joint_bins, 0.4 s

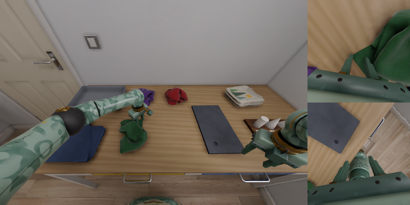R joints 48 98 -60 140 106 -88 112, 275 -381 170, -1 0 -100, -66 -75 0, 57. L joints 71 12 -86 59 96 -91 -60, 548 90 17, 0 0 -100, -71 71 0, 34. Torso joints 340. Base. Head 0 46. Camera 146 0 598, 70 0 -72, 0 -100 0

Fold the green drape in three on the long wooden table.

128 128 128 128 128 127 128 133 127 126 128 124 127 130 125 79 128 128 128 128 128 128
